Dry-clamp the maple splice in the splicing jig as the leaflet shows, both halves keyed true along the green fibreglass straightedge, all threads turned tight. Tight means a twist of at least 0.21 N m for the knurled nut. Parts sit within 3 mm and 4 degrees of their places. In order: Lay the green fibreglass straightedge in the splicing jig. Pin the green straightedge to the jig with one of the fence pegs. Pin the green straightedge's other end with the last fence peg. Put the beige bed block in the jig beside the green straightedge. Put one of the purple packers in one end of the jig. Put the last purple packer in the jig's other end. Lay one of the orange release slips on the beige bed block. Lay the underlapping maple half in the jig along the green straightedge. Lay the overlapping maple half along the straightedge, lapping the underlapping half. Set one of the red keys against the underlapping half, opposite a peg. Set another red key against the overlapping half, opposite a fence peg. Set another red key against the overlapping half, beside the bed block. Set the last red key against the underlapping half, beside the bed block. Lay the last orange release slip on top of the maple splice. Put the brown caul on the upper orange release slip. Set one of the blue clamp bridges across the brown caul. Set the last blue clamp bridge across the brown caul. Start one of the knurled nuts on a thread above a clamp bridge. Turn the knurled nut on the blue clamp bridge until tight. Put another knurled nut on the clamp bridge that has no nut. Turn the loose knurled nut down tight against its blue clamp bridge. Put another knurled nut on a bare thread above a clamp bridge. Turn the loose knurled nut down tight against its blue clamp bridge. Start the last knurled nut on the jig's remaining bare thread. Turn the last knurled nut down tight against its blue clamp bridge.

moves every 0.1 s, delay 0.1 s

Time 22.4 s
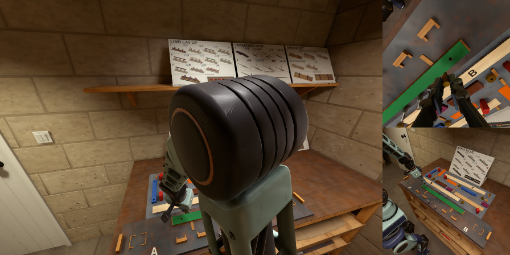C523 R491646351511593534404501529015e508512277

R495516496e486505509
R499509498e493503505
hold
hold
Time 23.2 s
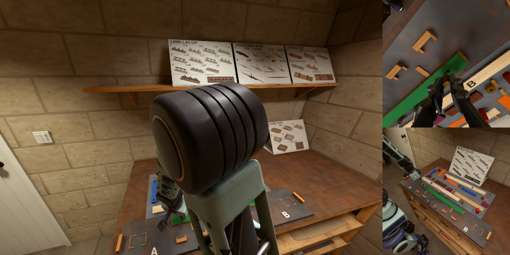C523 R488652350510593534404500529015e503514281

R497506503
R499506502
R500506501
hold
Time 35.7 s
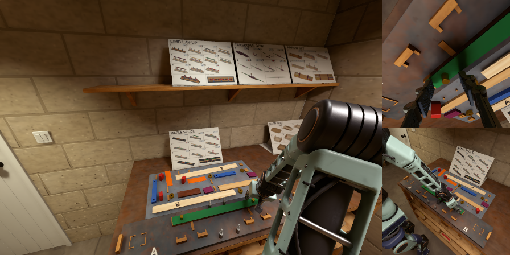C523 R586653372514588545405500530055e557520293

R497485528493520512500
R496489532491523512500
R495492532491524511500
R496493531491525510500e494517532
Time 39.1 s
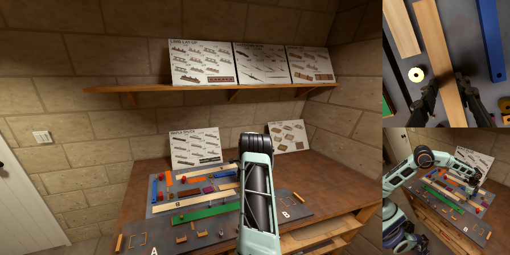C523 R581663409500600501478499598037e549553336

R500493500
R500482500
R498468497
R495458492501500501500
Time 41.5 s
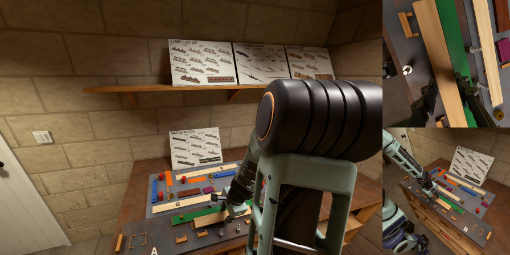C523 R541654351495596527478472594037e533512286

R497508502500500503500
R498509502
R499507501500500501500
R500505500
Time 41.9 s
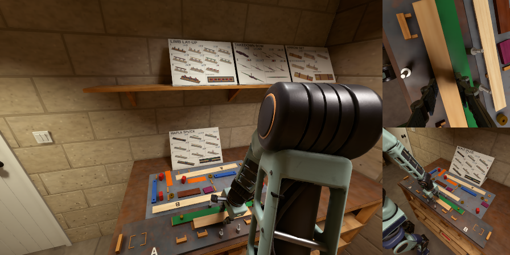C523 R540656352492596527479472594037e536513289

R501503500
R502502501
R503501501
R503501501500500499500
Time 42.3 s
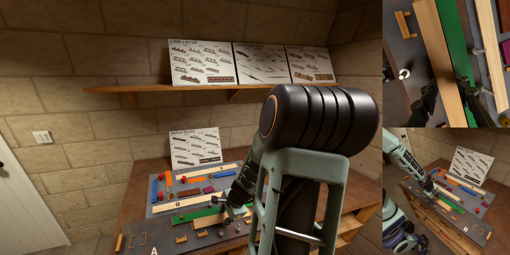C523 R540658352492596527479472594037e537514291

R501502501501500499500
R500503501501500498500
R500503500
hold
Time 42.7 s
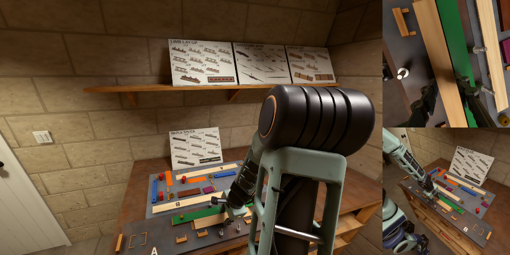C523 R541659352494596528479472593037e537514292

R500500501500499500500
hold
hold
R500500500500500500511
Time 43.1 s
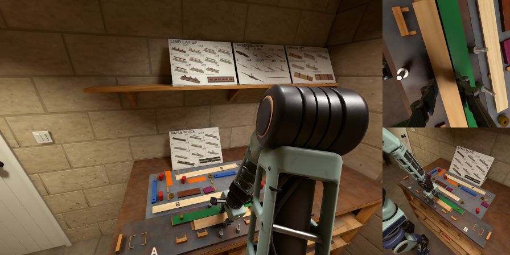C523 R541659352494596528478472593037e537515292

hold
hold
hold
hold
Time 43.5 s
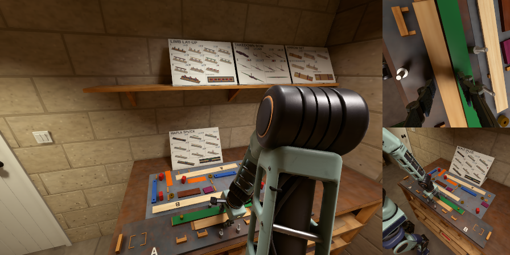C523 R541659352494596528478472593048e537515292

R500501502
R499501505
R499500504
hold
R500497499
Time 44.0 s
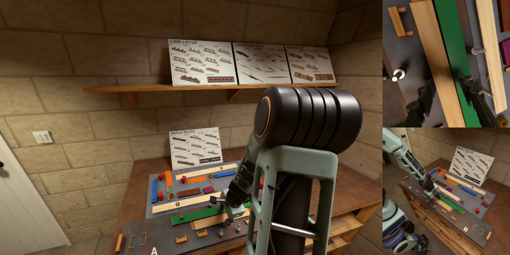C523 R540660354494596528478472593048e537515293

R501493499
R501485499
R502477502500499500500
R509470511501495498500
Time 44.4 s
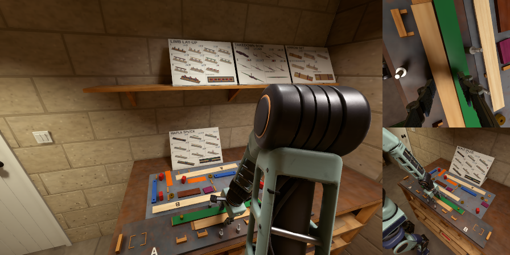C523 R541656353494596528478472593048e534513290

R518469520501490497500
R527481530501484496500
R533494537502481494500
R535502540502480494500
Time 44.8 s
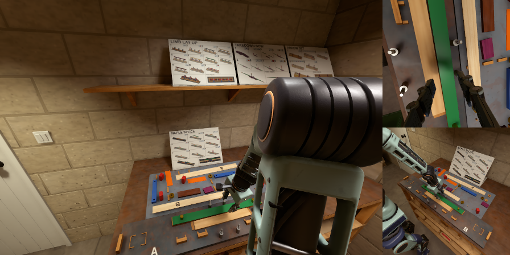C523 R548644362494596529463471588048e533512286

R535503539503479494500
R536504539503479493500e527516527
R536504539503480493500e527517525
R536503540503480493500
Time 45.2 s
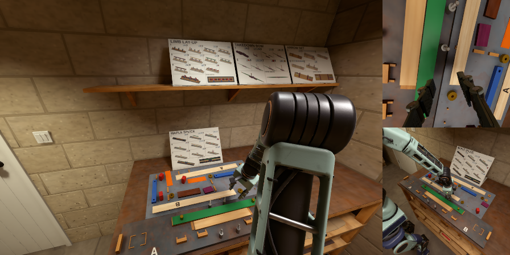C523 R563645378494595529435474571048e543518299

R534503539503480493500
R534503539504479493500
R535504539504479493500
R535504539503480493500
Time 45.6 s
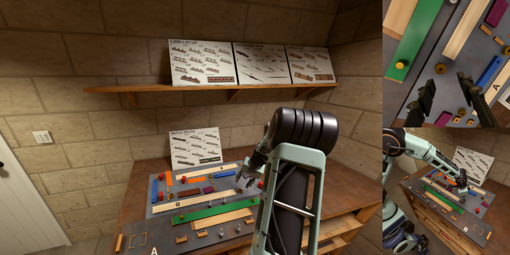C523 R579647395494595531413480546048e554528310

R535503540503480493500
R534503539503481493500
R535503539504480493500
R535504539504480493500
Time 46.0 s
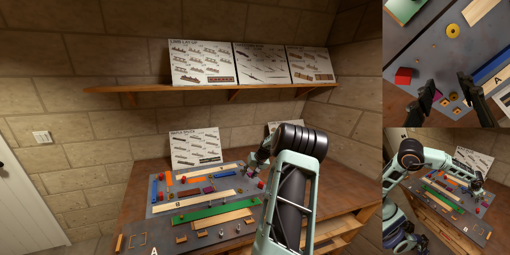C523 R595648412494595532402488517048e565541320

R532503536503482493500
R525502529503486494500
R516501520503491496500
R509500511502495497500
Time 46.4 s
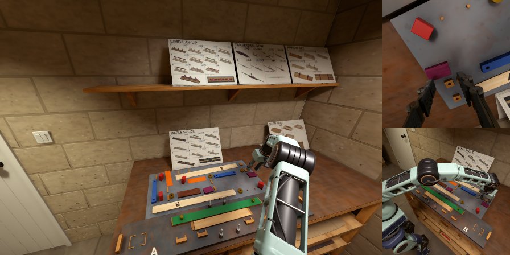C523 R608650427494594533401497489048e573560328

hold
hold
hold
hold
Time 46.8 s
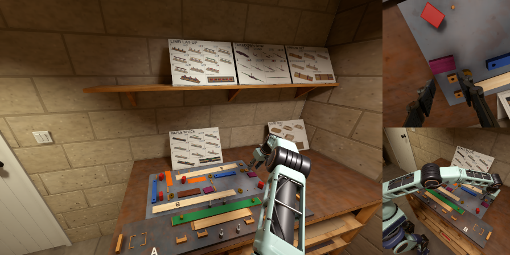C523 R611650430495594535401500485048e574564330

hold
R501508498500500500528
R502517497501500500500
R502522497
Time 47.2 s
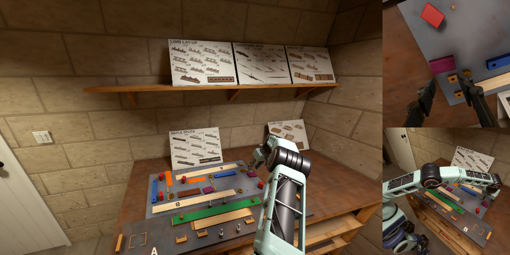C523 R611651429495594535401500485049e574564330

R502520498
R500517499
R500515500
R500509500
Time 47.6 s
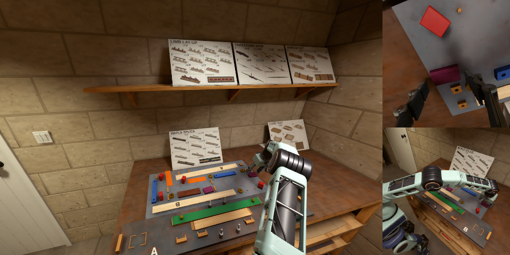C523 R612660428495593536401500485076e576567330

R500503500
hold
hold
R500500500500500500472
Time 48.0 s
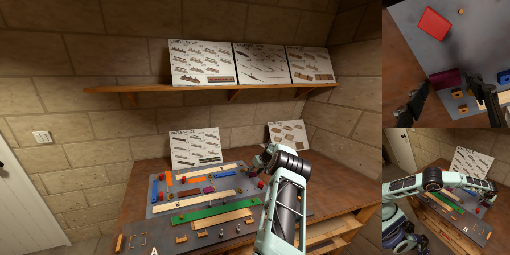C523 R611662428495593536401500485076e576568330

hold
hold
hold
hold
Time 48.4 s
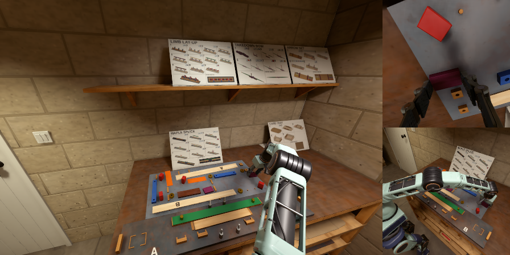C523 R611662428495593536401500485059e576568330

hold
R500498500
R500488500
R501476498
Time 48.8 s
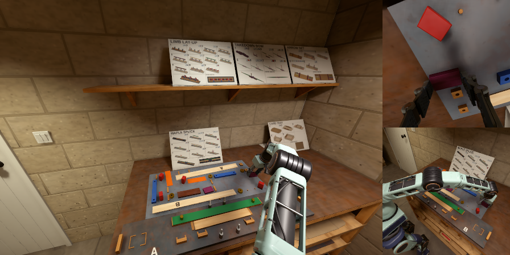C523 R611661428495593535401500485059e576568330

R505467490
R510465479
R517475467500499501500
R522489457499498501500
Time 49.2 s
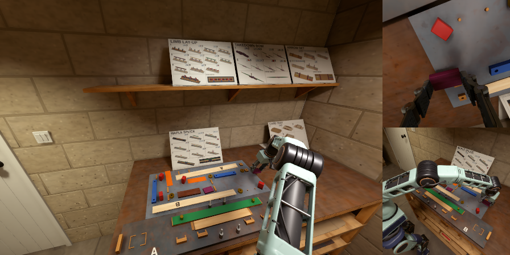C523 R615648422495593536401501485059e576559326

R524499453499497501500
R523502453
R522502453499498500500
R522502453499497500500
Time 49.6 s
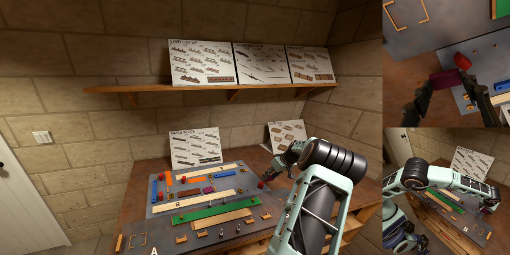C523 R625647402494593535402500482059e581549313

R524502453
R523503455499498501500
R520507460
R516512467499498500500
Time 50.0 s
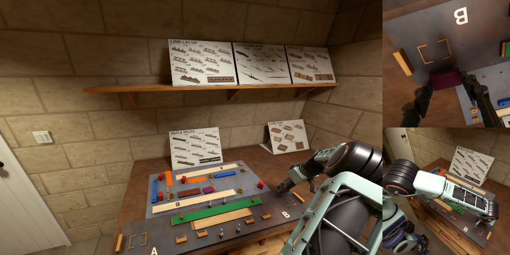C523 R635648382492594534402500478059e586544300

R510517480
R504519491
R501513498
R500504500
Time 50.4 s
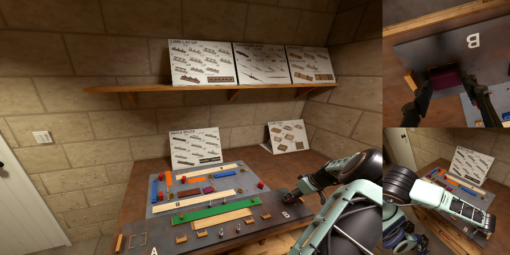C523 R638655374492594534403500477059e590546296

hold
hold
R500502500495500502500
R500505500491500503500
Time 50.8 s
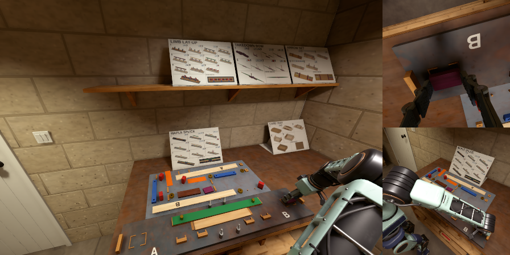C523 R638656374492594533403499477059e591546296

R500507501493500502500
R500506500
R501504500501500500500
R502502502503500499500
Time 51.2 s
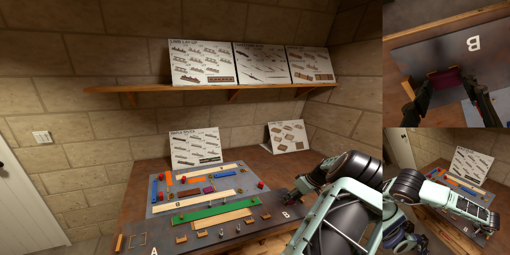C523 R638658374489596525403495477059e591550301

R500503501506500498500
R499504498509500497500
R500503498506500498500
R500501499
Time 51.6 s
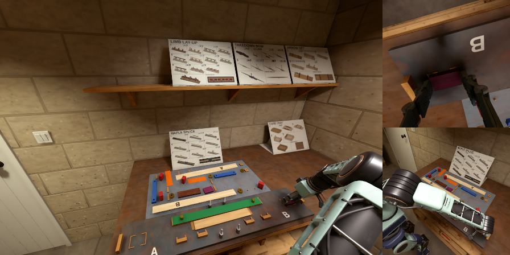C523 R638660374492593535403500477059e592548297

hold
hold
R500501500500500500511
hold
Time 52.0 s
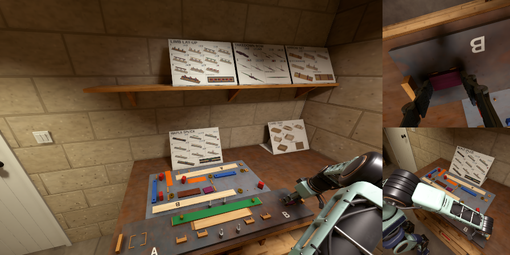C523 R638660374492593535403501477059e592548296

hold
hold
R499493501
R498483501500499500500
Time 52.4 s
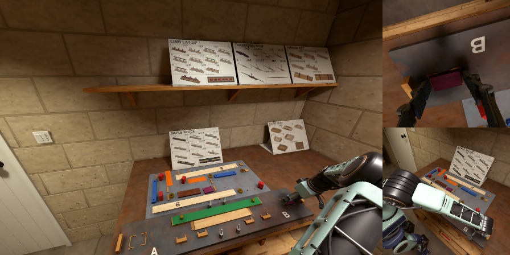C523 R638660374492594535403500477070e592548296

R489476503500495498500
R476475505499490496500
R463480508498485494500
R455489509497481493500
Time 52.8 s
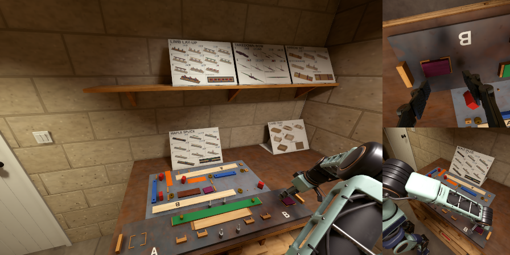C523 R631650376493594533406505467070e587541295

R451497510496479493500
R449499511496478493500
R449499512496478493500
R450499511496479494500
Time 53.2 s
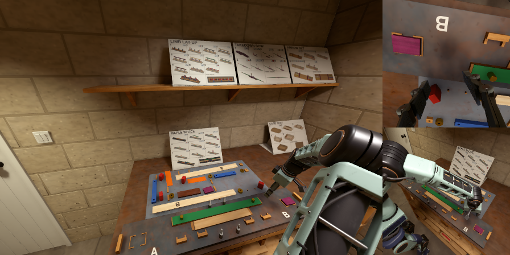C523 R609648380494596526422512439070e577534298

R450499511496478494500
R450499510496478495500
R449498511496478495500
R450499511496478495500
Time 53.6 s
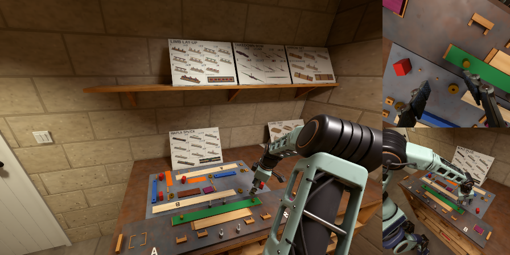C523 R587648385496598519447514416070e567530303

R449499511496478496500
R450499511496478497500
R449499511496477497500
R449499511496477497500
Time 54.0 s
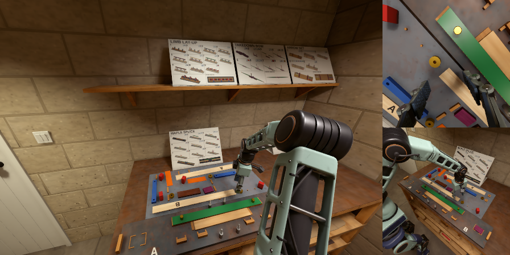C523 R565647391497599512480511403070e559529309

R449499511495477497500
R450499511495478497500
R453499511496480498500
R459499509497482499500
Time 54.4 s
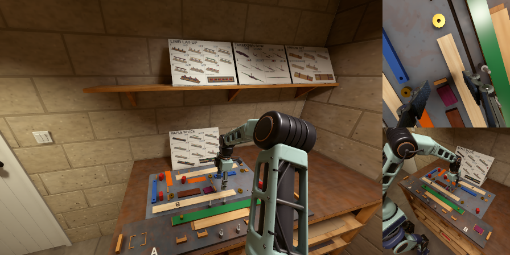C523 R542647395499600504514504401070e551532316

R470503507498486500500
R481511504498491500500
R491512502499496500500
hold
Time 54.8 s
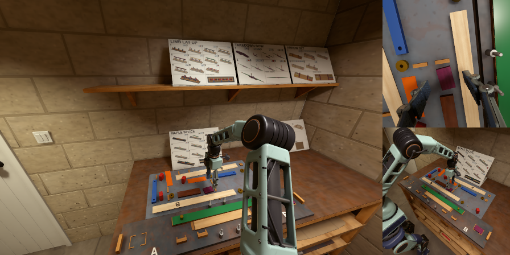C523 R531649398500600500532500405070e547536323

R500500500
hold
hold
R499510501500500500477e505506504
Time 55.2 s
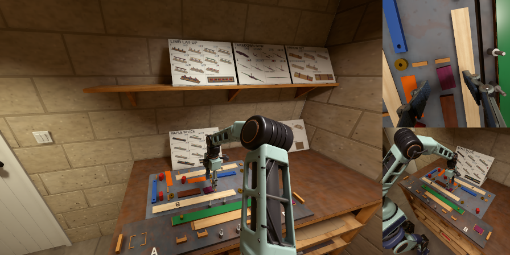C523 R530650398500600500532500405070e547537324

R498519503500500501500e505511509
R498523503
R498521503
R499518501
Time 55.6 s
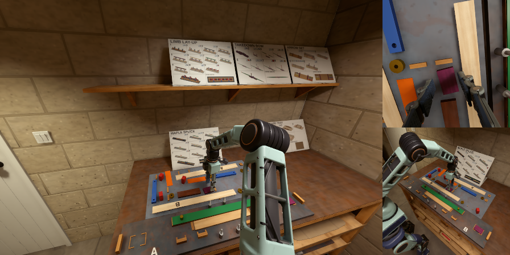C523 R530658399499600500532500405047e548540327

R500514500
R500508500
hold
hold
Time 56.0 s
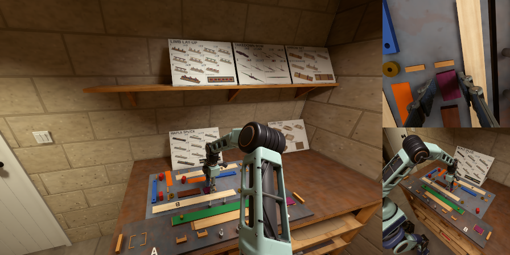C523 R530663400499600500532500405047e548543329

hold
R500500499500500500479
hold
R500500500
hold
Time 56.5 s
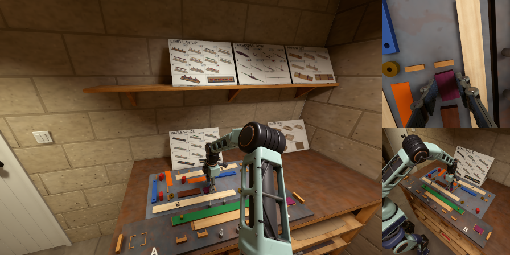C523 R530663399499600500532500405038e548543329

hold
hold
R499494500
R499483499
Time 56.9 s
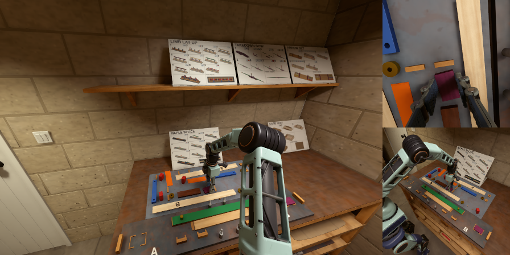C523 R530663399499600500532500405037e548543329

R493474494
R482471485500501500500
R472477477
R465488471499501500500
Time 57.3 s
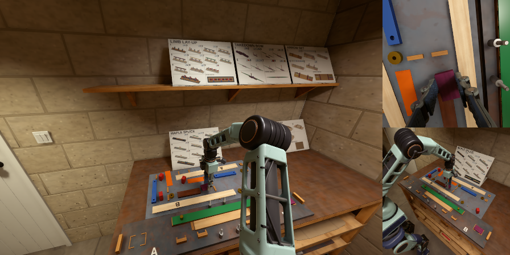C523 R524652395499600501531501405037e546537324

R461496468499502500500
R461499468
R460499467499501500500
R459500467499502500500
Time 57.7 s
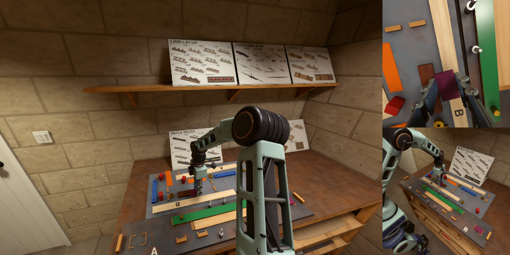C523 R507650381500600500530501405037e538529317

R460499468
R461499468500501500500
R461499467
R460499467500501501500
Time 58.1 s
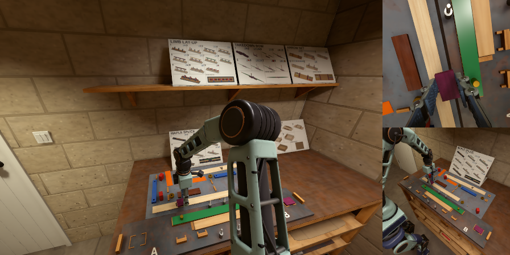C523 R489650367500600501527501404037e529524312

R460499468499502501500
R459499468
R460499468500501500500
R461499468500501500500
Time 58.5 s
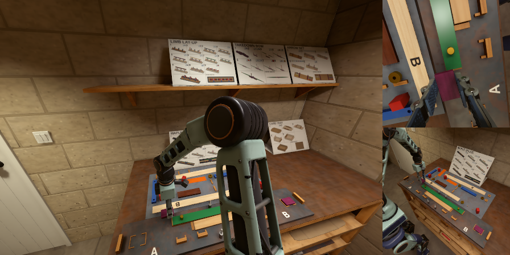C523 R471649353500600500526500403037e520521308

R460500467499501500500
R461500468499501500500
R464502471500502501500
R468507474
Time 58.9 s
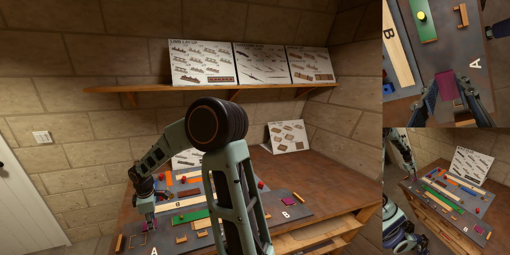C523 R454649339500600500524500403037e511521305

R478513482
R488518491
R496516497
R500508499500500500500
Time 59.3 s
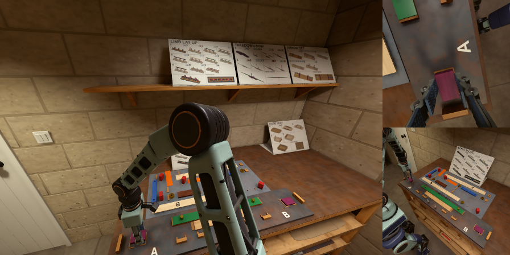C523 R445655332500600500523500403037e504524306

hold
hold
hold
R497502501495500496500e496511514
